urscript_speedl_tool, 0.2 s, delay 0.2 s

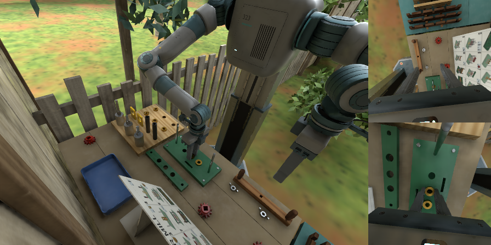R 97 671 525, 0 100 0, 74 0 68, 30. L 321 388 273, 0 100 1, -74 0 -68, 70. Base. Camera 683, 6 66 75, 100 -9 0

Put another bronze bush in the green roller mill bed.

speedl(in_tool([0.000, 0.002, -0.007, 0.01, -0.02, 0.00]), a=5) # right
rq_move(166) # right
speedl(in_tool([0.000, 0.000, 0.000, 0.00, 0.00, 0.00]), a=5) # left
rq_move(115) # left
set_base([0.000, 0.000, 0.00])
